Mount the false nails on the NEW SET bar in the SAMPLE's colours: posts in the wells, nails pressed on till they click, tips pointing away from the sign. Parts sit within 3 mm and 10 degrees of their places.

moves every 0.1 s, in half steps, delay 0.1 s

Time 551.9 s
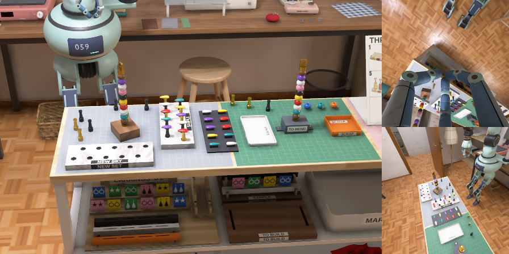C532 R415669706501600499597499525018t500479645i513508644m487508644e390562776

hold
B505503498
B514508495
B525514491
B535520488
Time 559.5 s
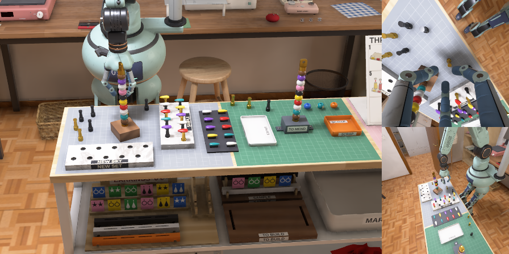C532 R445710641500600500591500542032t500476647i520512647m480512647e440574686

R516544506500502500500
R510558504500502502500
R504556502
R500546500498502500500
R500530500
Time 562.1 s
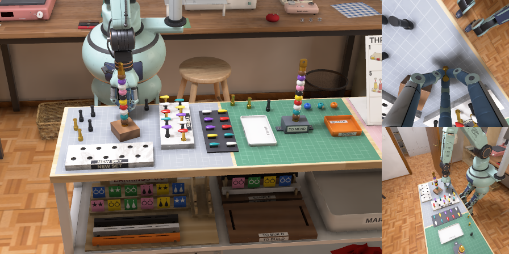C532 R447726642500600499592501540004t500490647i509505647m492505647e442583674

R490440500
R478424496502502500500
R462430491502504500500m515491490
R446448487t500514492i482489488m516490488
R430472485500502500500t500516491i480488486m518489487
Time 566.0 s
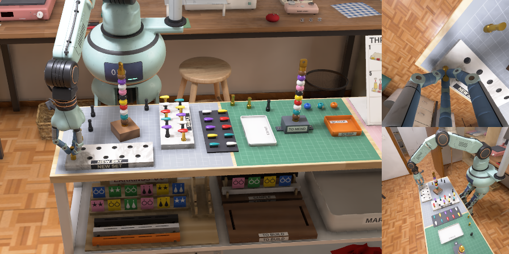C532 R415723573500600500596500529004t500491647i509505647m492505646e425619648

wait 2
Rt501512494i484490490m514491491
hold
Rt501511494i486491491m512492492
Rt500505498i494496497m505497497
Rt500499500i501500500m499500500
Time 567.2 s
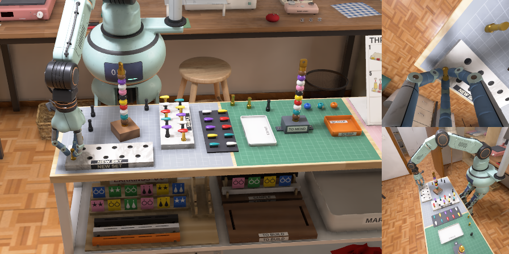C532 R415722573500600500596500529022t500480647i516509647m485509646e425617649

R502452522t500498500m497502500
R503458550500502500500
R504470578
R504482596
R506492604502502498500
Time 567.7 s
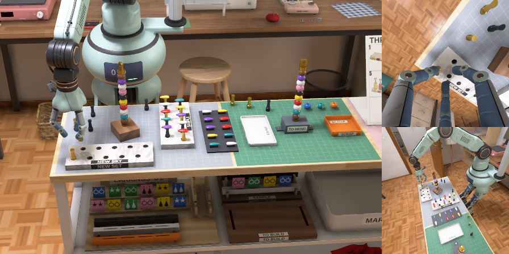C532 R415711587500600499596500528032t500476647i521512647m479512646e426598660

R508496608
R506498610502502500500
R506500610502504500500
R506500610
R506504606502502500500
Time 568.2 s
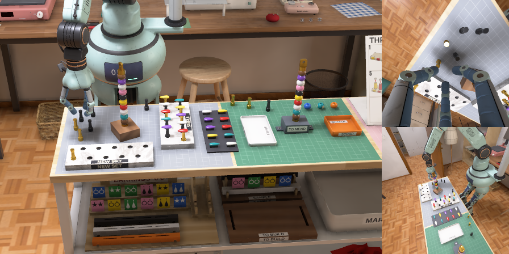C532 R417711617500600499597500525032t500476647i521512647m479512646e427582675

R506510606
R506524592502502500500
R505538570
R501548542
R500550520
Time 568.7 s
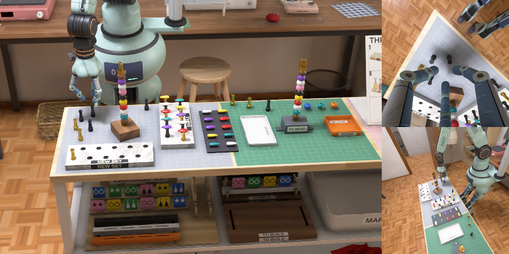C532 R418717641500600500597500524032t500476647i521512647m479512646e427579679

R500542506
R500530500
R500518500
R500512500
R500506500
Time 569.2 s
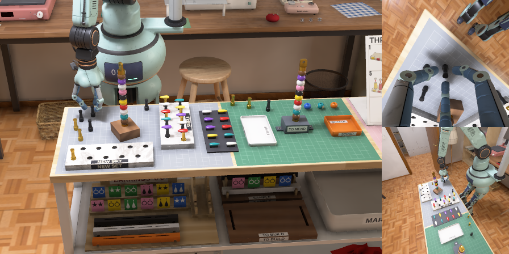C532 R418726642500600500597500524032t500476647i521512647m479512646e426584674

hold
hold
R500504498t500505500i495497500m503498500
R502508498
Rt500505500i495497500m503498501
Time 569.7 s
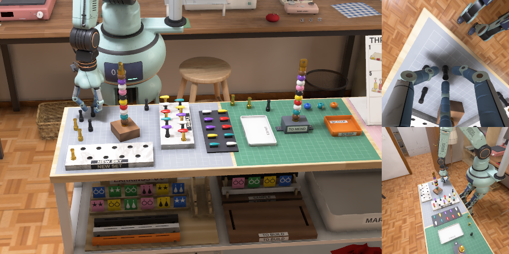C532 R418728642500600500597500524026t500479647i518510647m481511646e426584673

R500502500t500505500i495497499m504498500
Rt500505500i495497500m504498500
Rt500505500i495497500m505497500
Rt500505500i496497500m504497500
Rt500505500i495497500m504497500
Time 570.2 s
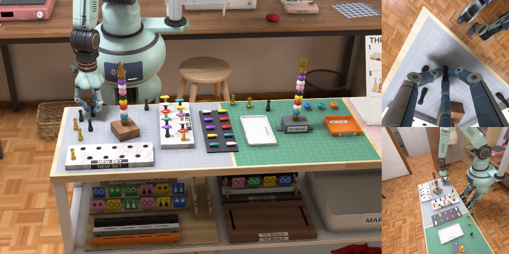C532 R418728642500600500597500524012t500487647i511506647m487508647e426585672

Rt500505500i495497500m505497500
Rt500501500i499500500
Rt500501499i497499498m502499499
Rt500507496i490494494m509495495
R500498500t500513494i484491490m514492491
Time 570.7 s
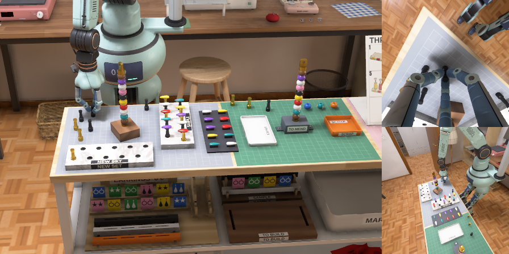C532 R418728642500600500597500524006t500489647i509505647m490506647e426585672

R500482500t500512494m514492491
R500462498
R500438490i486491491
R500426478
R501430460
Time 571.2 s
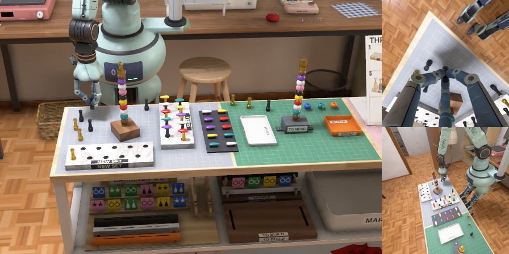C532 R418715640500600500597500524004t500491646i508505647m490506646e428577681

R501446442500500500500t500512493i484490489m515491490
R502464420t500511494i486491491m513492491
R502482408
R502494400m513492492
R502500398i485491490m514492491
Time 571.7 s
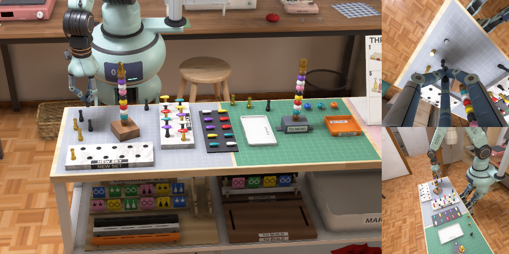C532 R419706618500600500597500524004t500491646i508505646m490506646e428581676

R502502398i486491491m513492492
R502504400
R502510410i485490490m514492491
R502516418t500513493i483489489m516491490
R501526440t500514492i481488487m518489488
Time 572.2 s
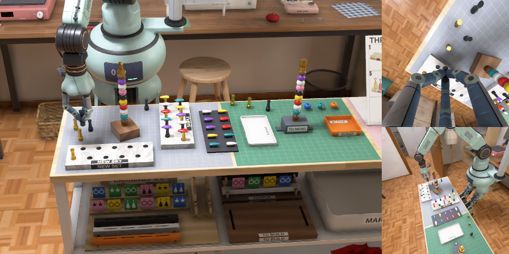C532 R420708592500600501597499524004t500491646i508505646m490506646e428596662

R501534462t500515491i480488486m519489487
R500538482t500513493i483490489m516491490
R500540494t500511494i485491490m514492491
R502532500t500510494i486491491m513492492
R502522502
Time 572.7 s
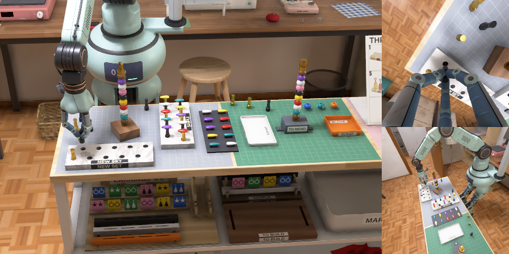C532 R420718586500600500597499524004t500491646i508505646m490505646e428604656

R500514500
R500510500
hold
R500502502
hold
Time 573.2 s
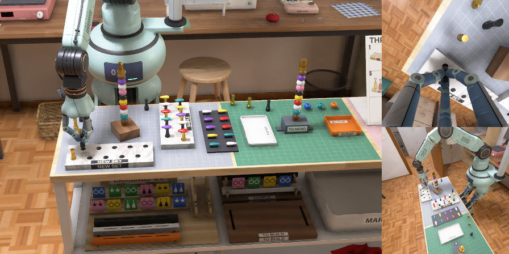C532 R420720586500600500597500524004t500490646i508504646m490505646e428605655

hold
hold
R500504500
R500508502
R500508502
R498506500
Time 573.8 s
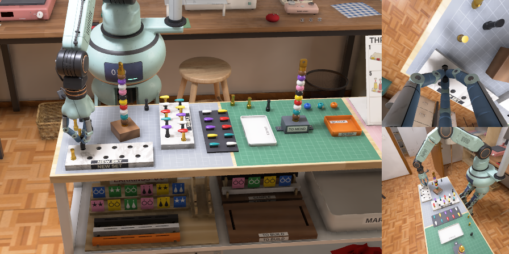C532 R420722587500600500597500524004t500490646i508504646m490505646e427606655

R500508500
R500510500
R500510500
R500510500
R500508500
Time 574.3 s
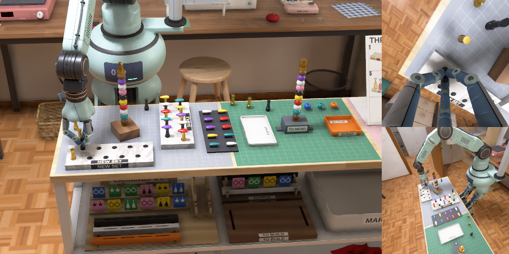C532 R420724587500600500597500524004t500490646i508504646m490505646e427607654

hold
hold
R500498500t500509495i489492492m511494493
Rt500504498i495497497m505497497
R500498500t500499500i501500500m499500500
R500496500t500497500i502502500m498501500
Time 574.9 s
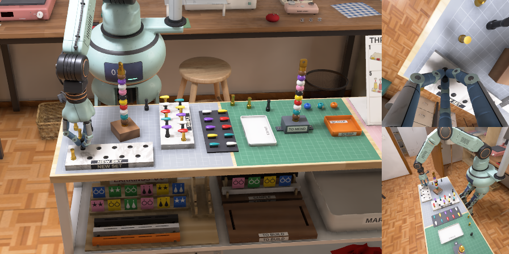C532 R420725587500600500597500524005t500490646i509505647m490505646e427607654

R500482500t500496500i504502500m496502500
R500466502t500487500i512507500m489507500
R498454508t500489500m490506500
R494452518i508505500m494504500
R485458540500502500500
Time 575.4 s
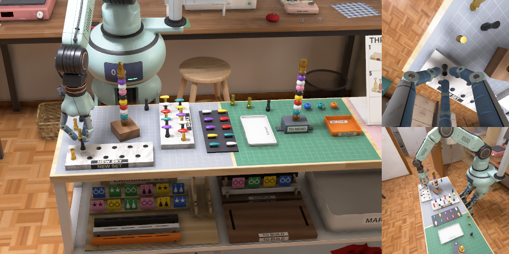C532 R419716588500600500597500524029t500477646i519511647m480511646e427601658

R477470564
R472482581500504502500
R470494589
R468506589502504500500
R472518581502504500500
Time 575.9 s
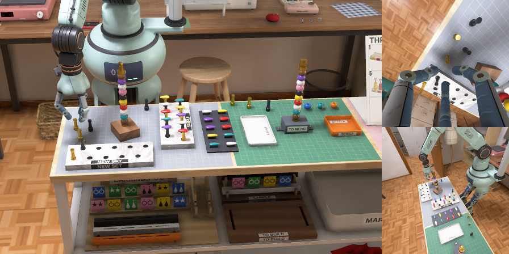C532 R412711608500600499598501521032t500476646i521512647m479512646e425587670

R477532564502504500500
R485544542
R494546522
R498544510
R500534502
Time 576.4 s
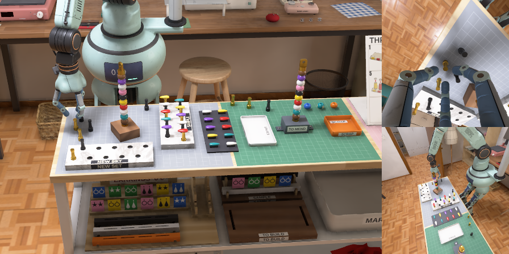C532 R408721621500600500598500519032t500476646i521512647m479512646e422589669

R500524500
R500514500
R500510500
hold
hold
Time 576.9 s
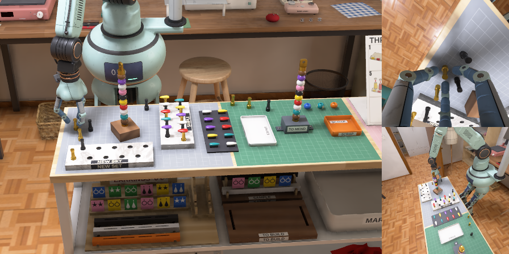C532 R408727621500600500598500519032t500476646i521512647m479512646e421592666

hold
R500504498t500504500i496498500m504498500
R500508498
R500506498t500504500i496497500
Rt500504500i496497500m504498500
Rt500504500i496497500
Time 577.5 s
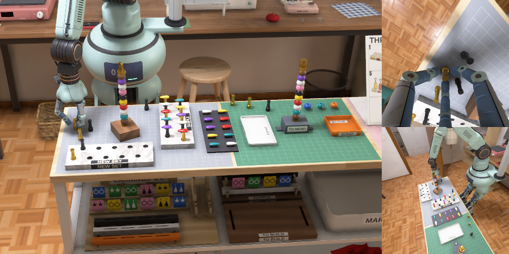C532 R408728620500600500598500519024t500480646i517510647m483510646e421592666

Rt500504500i495498500m504498500
Rt500504500i495498500m504498500
Rt500504500i495498500m504498500
Rt500504500i495497500m504498500
Rt500504500i495497499m504498500
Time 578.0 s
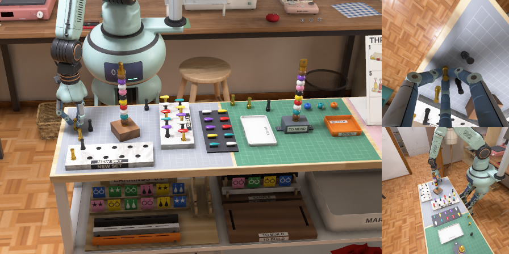C532 R408728621500600500598500519011t500487646i511507647m488507646e421592666

Rt500504500i495497499m504497500
Rt500499500i500500499m504497500
R500496500t500505497i492495495m507496496
R500482500t500511494i485491490m513492491
R502464498t500513494m513493491
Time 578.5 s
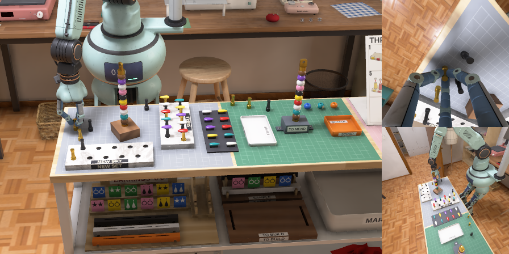C532 R408727621500600500598500519005t500488646i508505646m491505647e421591667

R506440490500502500500t500512494
R512426482
R523432468m512492492
R531444453
R541466437i487491492
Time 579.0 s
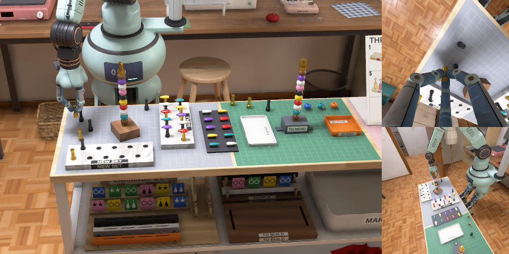C532 R412710615500600500598500518004t500489646i508505646m492505646e426584673

R552482425500502500500
R558492417
R556498417
R556502417t500512493i485490490m514491490
R556504419498502500500t500514492i483489488m516490488
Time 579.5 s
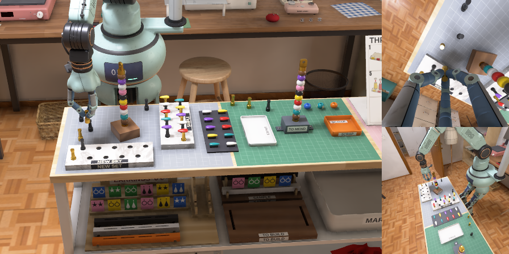C532 R426706594499600501598500517004t500489646i508505646m492505646e432594662

R552510425t500512493i485490490m514491490
R545518433t500514492i483489488m516491489
R533528451t500515491i482488487m517489487
R519534470
R508538488t500513493i485489490m515491490
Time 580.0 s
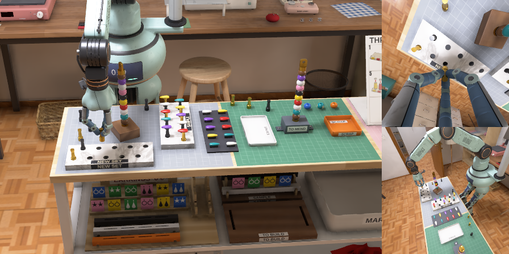C532 R438711577499600500599501517003t500489646i508505646m492505646e437609653

R504538498t500511495i487491492m512493493
R500532500
R500524500t500511494
R500514500m512492492
R500508500
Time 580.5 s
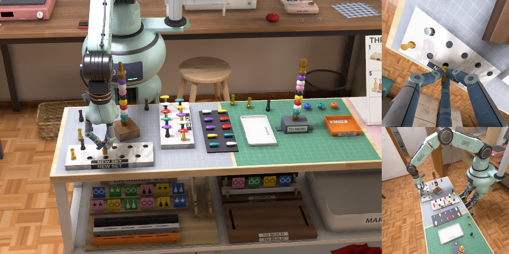C532 R439719576500600500599500517004t500489646i508505646m492505646e437613650

R500504500
hold
hold
hold
R500502502
R500508502
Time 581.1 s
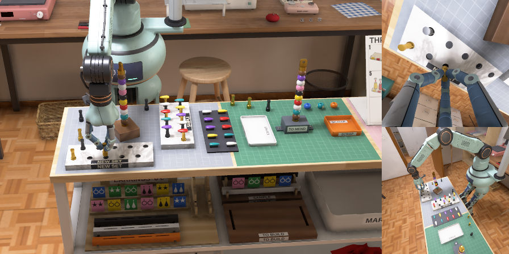C532 R439720576500600500599500517004t500489646i508505646m492505646e437613650

R502510502
R502508502
R500506500
R500508500
R500510500
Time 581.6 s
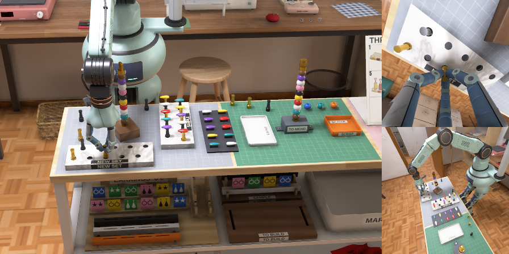C532 R439723576500600500599500517004t500489646i508505646m492505646e437614650

R500510500i488490492
R500508500
R500506500
hold
hold
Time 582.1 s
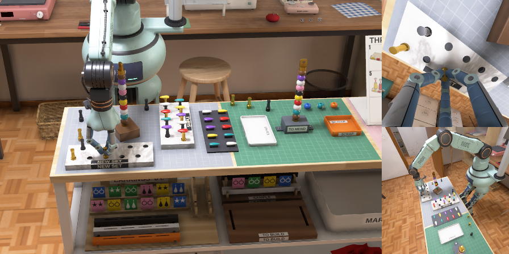C532 R439725576500600500599500517004t500489646i508504646m492505646e437615649

R500500500t500508496i491493495m508495495
Rt500502499i497498499m503498499
Rt500499500i501501500m499501500
R500496500t500497500i503502500m497502500
R500480500t500495500i506503500m495503500
R498464500t500487500i513507500m488507500
R496454508t500489500i510506500m490505500
R490454522t500494500m493504500
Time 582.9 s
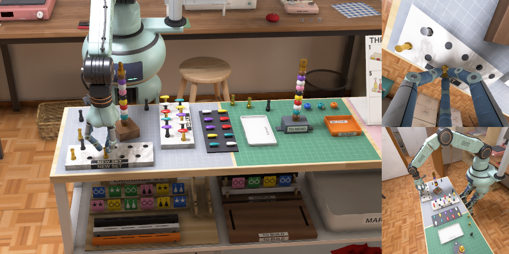C532 R439719576500600500599500517023t500479647i516509647m484510646e437611652

R477460546
R467470569
R458482585
R454492591502500498500
R452498595
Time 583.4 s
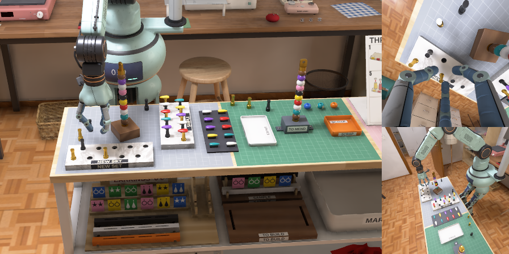C532 R431711593500600499599500517032t500476647i521512647m479512646e433593663

R452500595
R452500595
R452500595
R454506591
R458514587
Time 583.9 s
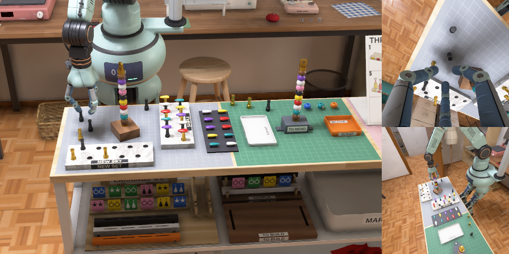C532 R417711619501600499599500516032t500476647i521512647m479512646e427582676

R465528571
R475542551
R485548530
R494548512
R498538502
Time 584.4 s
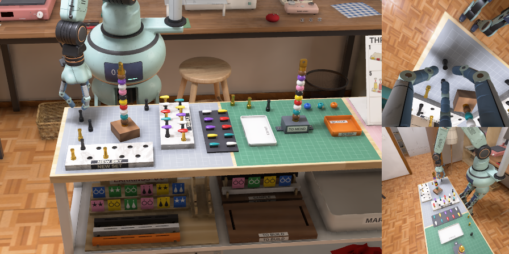C532 R410721634500600500599500516032t500476647i521512647m479512646e422584674

R500526500
R500516500
R500510500
hold
hold
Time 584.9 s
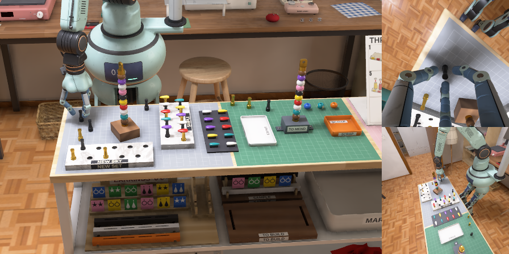C532 R410727634500600500599500516032t500476647i521512647m479512646e422587671

hold
R500504500t500505500i495497500m504498500
R500508498
Rt500505500i495497500m504498500
R500500500t500505500i495497500m504498500
Rt500505500i495497500m504498500
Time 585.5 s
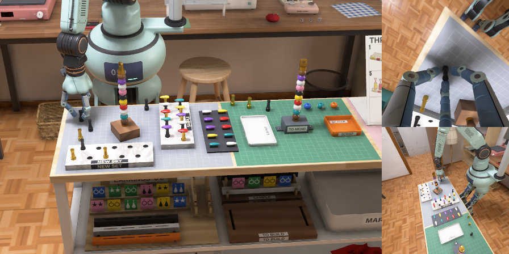C532 R410728634500600500599500516022t500481647i516509647m483510646e421587670

Rt500505500i495497500m504498500
Rt500505500i495497499m504497500
Rt500505500i495497499m504497500
Rt500505500i495497500m504497500
Rt500505500m504498500
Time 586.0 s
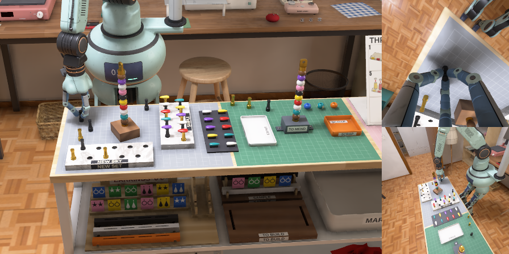C532 R410728634500600500599500516008t500488647i509505647m488507647e421587670

Rt500501499i499499499m501500499
Rt500507496i491495494m508495495
R500498500t500513492i484490488m516491489
R500480500t500517490i480488485m520488486
R502458498500498500500t500513493i483490489m516491490
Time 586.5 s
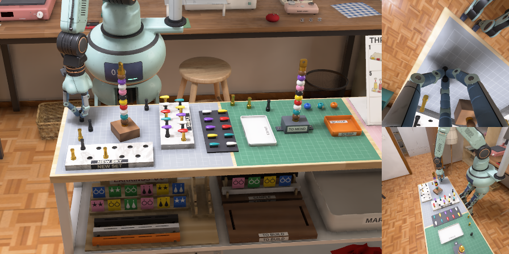C532 R410727634500600500599500516004t500490646i508505646m490506646e422586672

R506436488t500511494i487492491m513493492
R511422474500498500500
R519430454500496500500
R529450439502496500500t500512494i484491490m515491491
R538470421502496500500t500511494i486492491m513492492
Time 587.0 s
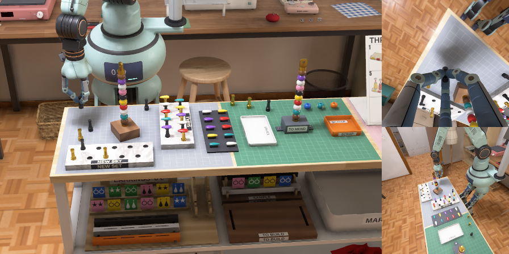C532 R413709627500600500598500519004t500491646i508505646m490506646e427579679

R544488407500494500500
R546498401500494498500i485491491m514492492
R546502403498496498500
R544506407498496500500
R540512415498496500500t500513493i484490489m516491490
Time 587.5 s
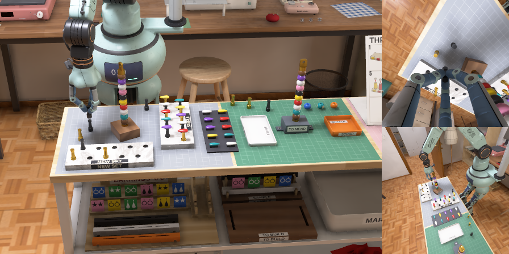C532 R425707601500600501597500523004t500490646i508505646m490506646e431590666

R531522431498496500500t500511494i485491490m514492492
R521532450t500513493i484490489m516491490
R513540474t500511494i485491490m514492492
R504542492i486492491m513492492
R500536500
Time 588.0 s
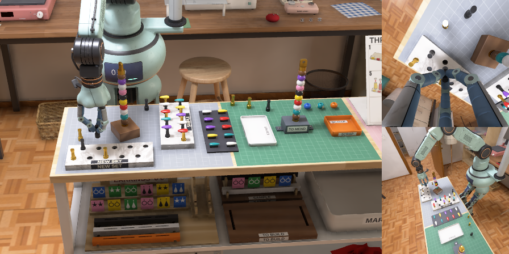C532 R432715587500600500597500526004t500490646i508504646m490506646e434602657

R500526502
R500518502
R500512500
hold
hold
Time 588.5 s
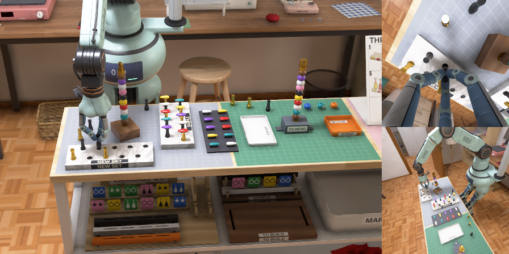C532 R432721587500600500597500526004t500490646i508505646m490506646e434604655

hold
R498502502
R498506502
R498508502
R498508502
R500506502
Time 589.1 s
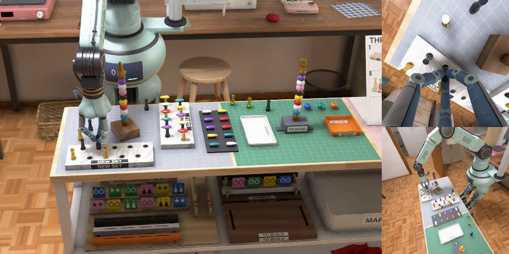C532 R432722588500600500597500526004t500490646i508505646m490506646e433605655

R500508500
R500512500
R500512500
R500510500
hold
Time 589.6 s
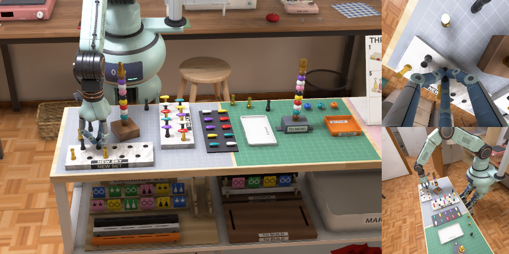C532 R432724588500600500597500526004t500490646i508505646m490506646e433606654

hold
hold
Rt500506497i491495495m508495496
R500498500t500501499i498499499m501499499
Rt500498500i501501500m499501500
R500496500t500497500i503502500m497502500
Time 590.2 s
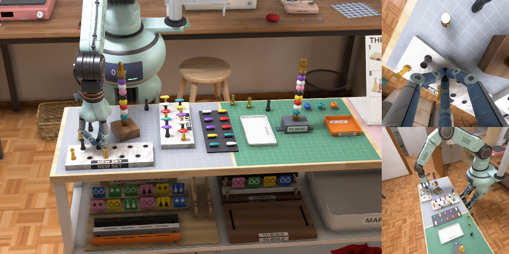C532 R432724588500600500597500526007t500489647i509505647m489506646e433606654

R500482500t500492500i508505500m493504500
R500466500t500487500i513507500m488507500
R498456506t500490500i510506500m492505500
R494452518i506503500m496503500
R485458538
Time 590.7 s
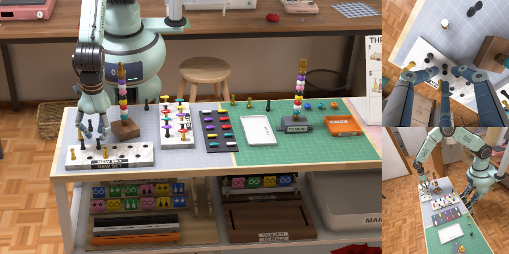C532 R431715590500600500597500526032t500476647i520512647m479512646e433600658

R479470558502502500500
R472482575
R468494587500502500500
R470508585500504500500
R472520577
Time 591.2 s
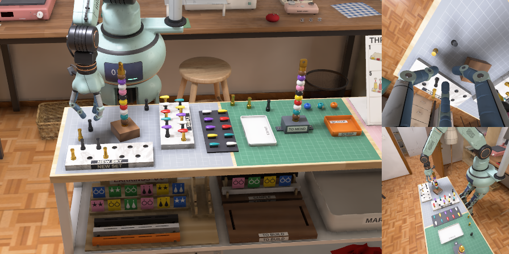C532 R423712610500600499597500523032t500476647i521512647m479512646e430587670

R479534558502502500500
R487546538
R494548520
R498542506
R500532500
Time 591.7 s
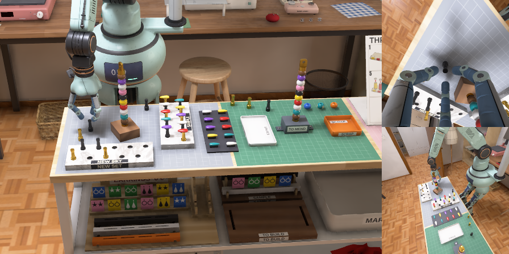C532 R420723619500600500597500522032t500476647i521512647m479512646e428589668

R500522500
R500514500
R500508500
R500504500
hold
